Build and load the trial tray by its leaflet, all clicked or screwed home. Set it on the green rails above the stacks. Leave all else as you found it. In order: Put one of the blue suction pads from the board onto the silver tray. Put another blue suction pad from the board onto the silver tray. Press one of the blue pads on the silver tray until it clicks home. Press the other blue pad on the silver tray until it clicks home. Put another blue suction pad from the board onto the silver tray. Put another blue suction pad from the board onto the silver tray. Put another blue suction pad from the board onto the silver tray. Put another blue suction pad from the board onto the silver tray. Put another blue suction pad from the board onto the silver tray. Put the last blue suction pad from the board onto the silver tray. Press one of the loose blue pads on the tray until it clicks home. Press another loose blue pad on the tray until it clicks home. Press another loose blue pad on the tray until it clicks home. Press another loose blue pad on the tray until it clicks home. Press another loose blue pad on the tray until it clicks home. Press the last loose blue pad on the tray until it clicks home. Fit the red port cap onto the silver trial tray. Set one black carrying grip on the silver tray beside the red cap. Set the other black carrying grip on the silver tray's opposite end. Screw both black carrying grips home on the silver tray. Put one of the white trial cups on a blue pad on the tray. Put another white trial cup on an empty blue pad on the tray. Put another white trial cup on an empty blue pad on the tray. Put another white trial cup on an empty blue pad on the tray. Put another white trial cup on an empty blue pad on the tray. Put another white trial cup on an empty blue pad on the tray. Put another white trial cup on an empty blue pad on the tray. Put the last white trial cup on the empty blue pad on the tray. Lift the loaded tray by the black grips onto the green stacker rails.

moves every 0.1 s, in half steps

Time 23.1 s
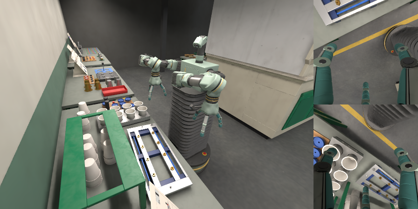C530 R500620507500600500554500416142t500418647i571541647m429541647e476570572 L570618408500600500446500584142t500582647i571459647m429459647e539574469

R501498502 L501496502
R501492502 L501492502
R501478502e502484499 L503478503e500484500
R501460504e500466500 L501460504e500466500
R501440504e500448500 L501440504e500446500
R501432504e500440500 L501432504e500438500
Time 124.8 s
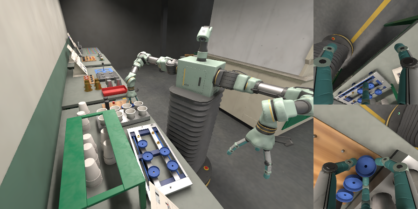C530 R447665544500600500546500411051t500468646i529517646m469518646e471571600 L604621358500600500518500402142t500582647i571459647m429459647e668567388

R503408500500488500500
R510386487500478500500e524488520
R517376471500472500500
R529380446500468500500
R539394425502468499500i495499499
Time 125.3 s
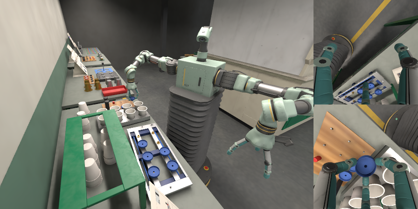C530 R448644540499600500558500418051t500468646i529517646m470518646e475568604 L604621358500600500518500402142t500582647i571459647m429459647e668567388

R550422403500468497500
R558450387500468497500
R563474377499468498500
R565486373500468500500
R568494374500468500500
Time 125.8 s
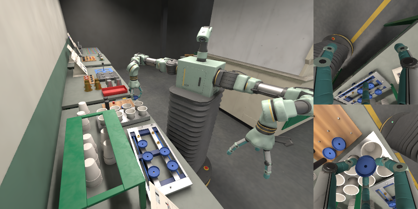C530 R458634521500600500573500432051t500468646i529517646m470517646e460573588 L604621358500600500518500402142t500582647i571459647m429459647e668567388

R566496375500466500500e414532351
R566498375500466500500e425532340
R565498373500466500500e434524332
R566500372499468498500
R566506372499468498500
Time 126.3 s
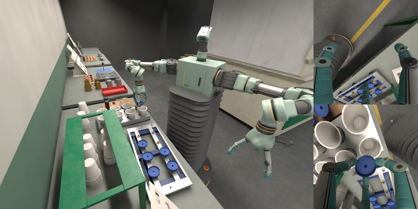C530 R472633492500600501588500452051t500468646i529517646m470517646e445579557 L604621358500600500518500402142t500582647i571459647m429459647e668567388

R566508375499468498500
R566508375498468501500
R566510375498468501500
R566510375497468500500
R565512373499468498500
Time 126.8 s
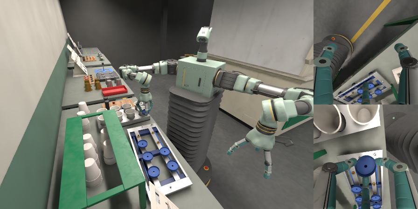C530 R485636466500600501596500473051t500468646i529517646m470517646e443583522 L604621358500600500518500402142t500582647i571459647m429459647e668568388

R564512376499468498500
R564512376500468500500
R564512376498468501500
R564512376497466500500
R563512377497468500500t500503499m507497498
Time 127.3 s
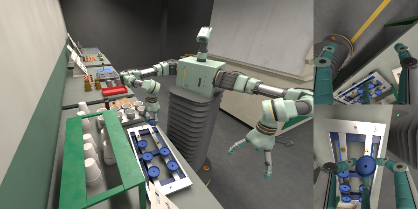C530 R498639441500600501600500495051t500468646i529517646m470517646e452584493 L604621358500600500518500402142t500582647i571459647m429459647e668568388

R557510390497470500500
R550508406497476500500
R532504438497484500500
hold
hold
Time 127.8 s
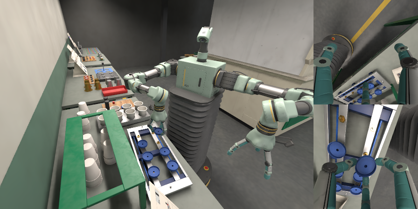C530 R507641423500600500599500511051t500468646i529517646m470517646e462583477 L604621358500600500518500402142t500582647i571459647m429459647e668568388

hold
hold
R500498503500500500500
hold
hold
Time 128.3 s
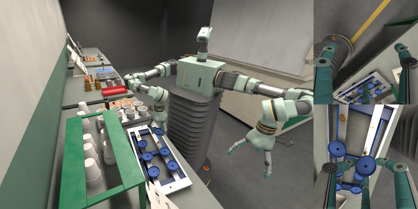C530 R507641423500600500599500511051t500468646i529517646m470517646e462583477 L604621358500600500518500402142t500582647i571459647m429459647e668568388

R503526503
R503554503
R503576503
R501574502
R501558502
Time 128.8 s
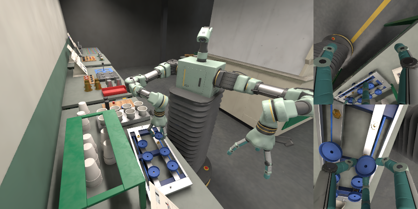C530 R508650423500600500599500511051t500468646i529517646m470517646e463590477 L604621358500600500518500402142t500582647i571459647m429459647e668568388

R501540502
R501528502
R501522504
R501516504
hold
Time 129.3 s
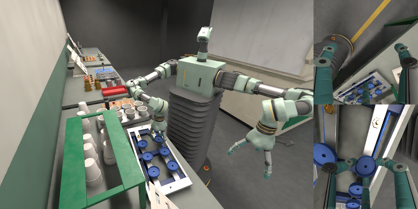C530 R508657422500600500599500511051t500467646i529518646m471517646e464594478 L604621358500600500518500402142t500582647i571459647m429459647e668568388

hold
hold
hold
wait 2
R500498503t500503499i497498499m503499499
Rt500501500i499500500m501500500
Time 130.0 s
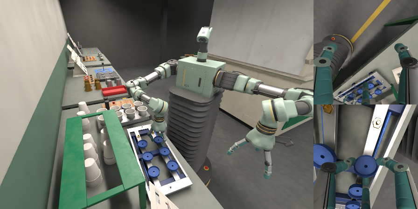C530 R508658423500600500599500511055t500464647i531519647m470517646e464595478 L604621358500600500518500402142t500582647i571459647m429459647e668568388

Rt500499500i501500500m499501500
Rt500498500i501501500m498501500
Rt500497500i503501500m497502500
Rt500494500i506503500m494504500
Rt500494500i505502500
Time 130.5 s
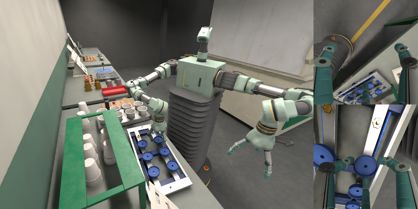C530 R508658423500600500599500511065t500459647i535521647m466520646e464595478 L604621358500600500518500402142t500582647i571459647m429459647e668568388

Rt500496500
Rm498501501
Ri501500500
R500480503
R500452503500498500500
R489430519500494500500
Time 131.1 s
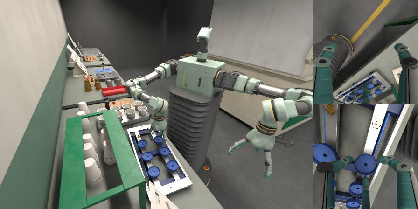C530 R508654422500600500599500512071t500456647i537522647m463522647e464593478 L604621358500600500518500402142t500582647i571459647m429459647e668568388

R471428544500488500500
R451442576500482500500
R432458601500478500500
R424470616500476500500
R419480622500476500500
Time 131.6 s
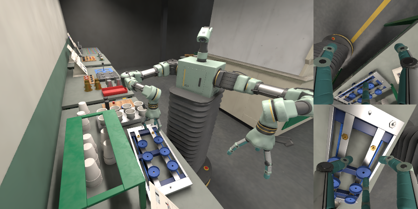C530 R497645438500600500597500524071t500456647i537522647m463522647e453585491 L604621358500600500518500402142t500582647i571459647m429459647e668568388

R420482624500476500500
R419484622500476500500
R419486622503476500500
R417486623503476500500
R417486623503476500500
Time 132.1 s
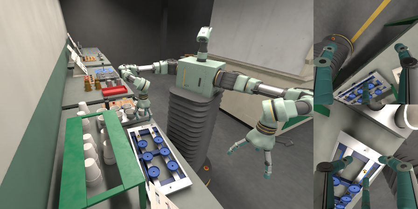C530 R480642463500600500592500540071t500456647i537522647m463522647e443580519 L604621358500600500518500402142t500582647i571459647m429459647e668568388

R417486623500474500500
R418488625500474500500
R418490625500474500500
R420492624500476500500
R419494622500476500500
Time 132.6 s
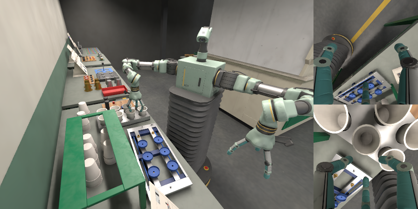C530 R463640487500600500583500556071t500456647i537522647m463522647e444575552 L604621358500600500518500402142t500582647i571459647m429459647e668568388

R419496622501476502500
R417496623501476502500
R417498623501476502500
R417498623500476500500
R419504622500474500500
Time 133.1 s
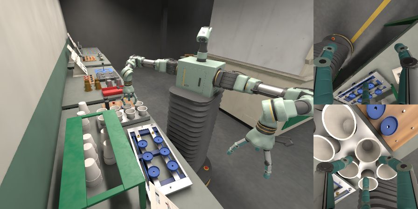C530 R448640509500600500574500567071t500456647i537522647m463522647e454574579 L604621358500600500518500402142t500582647i571459647m429459647e668568388

R420512621500474500500
R423528618501474502500
R427548610501474502500
R440566592501478502500
R459578564501482502500
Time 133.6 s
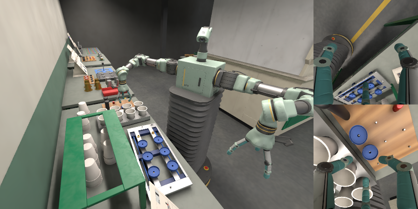C530 R432648533500600500560500580071t500456647i537522647m463522647e464574593 L604621358500600500518500402142t500582647i571459647m429459647e668568388

R478568536501488502500
R493544516
hold
R501504502
R501498502498500501500
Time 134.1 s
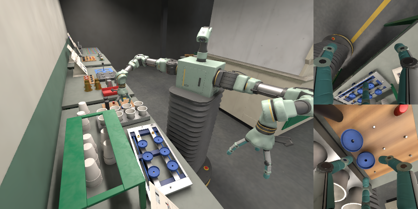C530 R430656536500600501557499582071t500456647i537522647m463522647e464575593 L604621358500600500518500402142t500582647i571459647m429459647e668568388

hold
hold
R504518499
R506538498
R507552499
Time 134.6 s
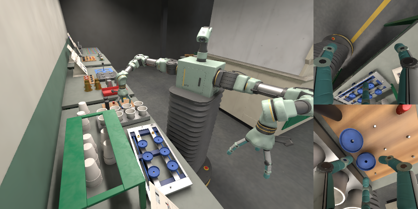C530 R430659536500600500557500582071t500456647i537522647m463522647e464575593 L604621358500600500518500402142t500582647i571459647m429459647e668568388

R506550501t500505500i496497500m504497500
R503538500t500512500i490494500m511494500
R501526502t500512500i490494500m511494500
Rm507496500
Rt500502499i496497498m504497498
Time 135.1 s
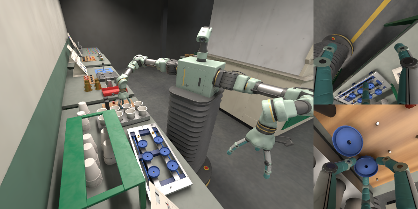C530 R430666535500600500557500582055t500466647i531518647m469518648e462576591 L604621358500600500518500402142t500582647i571459647m429459647e668568388

Rt500503498i493496497m507495497
Rm506496497
hold
Rt500504499i495498499
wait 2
R503486500
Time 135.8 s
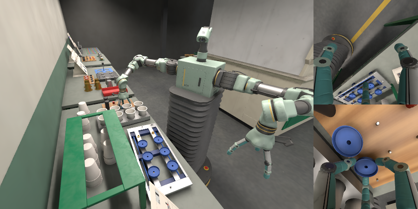C530 R430666535500600500557500582052t500465646i529518646m471517646e462576590 L604621358500600500518500402142t500582647i571459647m429459647e668568388

R503468500i497497499m504498499
R501438502
R503410500
R507386492500502500500
R512374477500504500500
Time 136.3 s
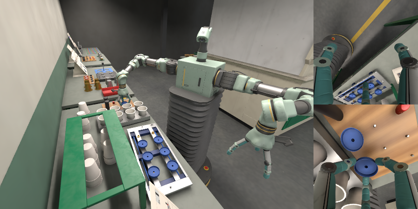C530 R431654535500600500557500582052t500466646i530517646m471517646e464574594 L604621358500600500518500402142t500582647i571459647m429459647e668568388

R520378455
R532392431502506499500
R543420406
R549448389502506499500e444496424
R554472379i497496499m503497499e437492409 Le497492500
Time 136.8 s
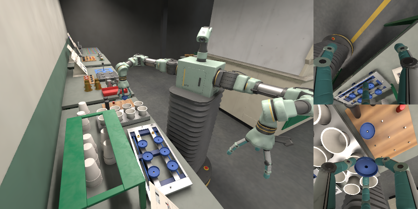C530 R436636524500600500559500580052t500466646i530517646m471517646e460573588 L604621358500600500518500402142t500582647i571459647m429459647e668568388

R558486374499504498500e437490397 Le497492500
R559494373499504498500e438494388
R559498373499506498500e445498377
R558498371e450498371
R558500371500504500500
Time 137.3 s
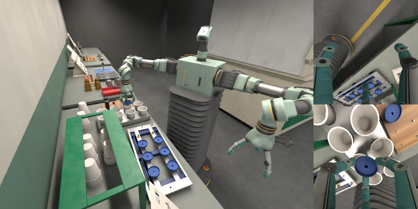C530 R448633495500600500562499578052t500465646i530516646m471517646e448572566 L604621358500600500518500402142t500582647i571459647m429459647e668567388

R556500372498504501500
R558504374498506501500
R558508374
R558514374499504498500
R558516374499504498500
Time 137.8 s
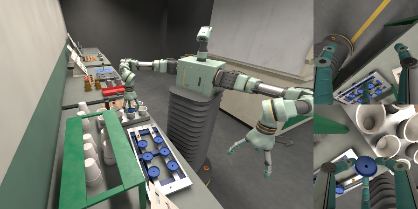C530 R459635469500600500565500576052t500465646i530516646m471517646e442573538 L604621358500600500518500402142t500582647i571459647m429459647e668567388

R558518374t500504499i496498499m502496500
R558518374498506501500
R557520377
R550518387498504501500m504497499
R543516406
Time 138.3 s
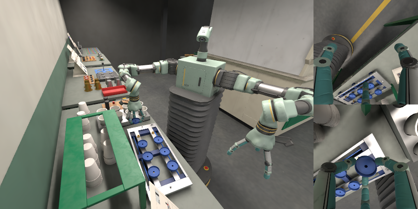C530 R470639444500600501567500574052t500466646i530516646m469516646e445577510 L604621358500600500518500402142t500582647i571459647m429459647e668567388

R528510439499502498500
hold
R505498493
hold
R500496503498500501500
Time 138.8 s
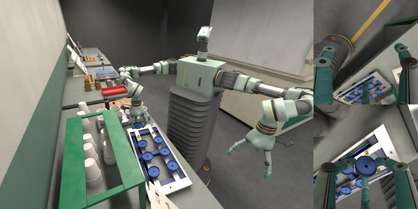C530 R474641436500600500568499574052t500466646i530516646m470516646e448578502 L604621358500600500518500402142t500582647i571459647m429459647e668567388

Rm505498499
hold
R500514503
R501542504
R502566506
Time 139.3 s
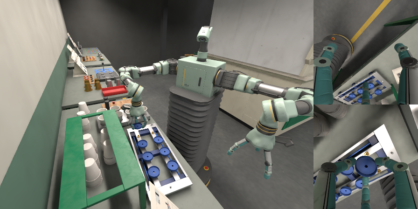C530 R474641436500600500568500574052t500466646i530516646m470516646e448580502 L604621358500600500518500402142t500582647i571459647m429459647e668567388

R502576506
R501566504
R501550504
R500534503
R500526503
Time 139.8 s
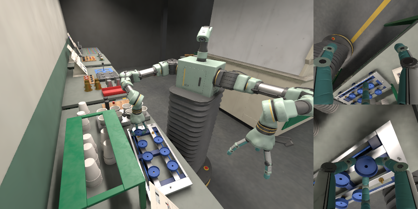C530 R474655436500600500568500574053t500465646i530517646m470517646e449587502 L604621358500600500518500402142t500582647i571459647m429459647e668567388

R500520503
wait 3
Rt500502499i497499499m503498499
Rt500501500i499500500m501500500
Rt500499500i501500500m499501500
Rt500497500i502501500m498501500
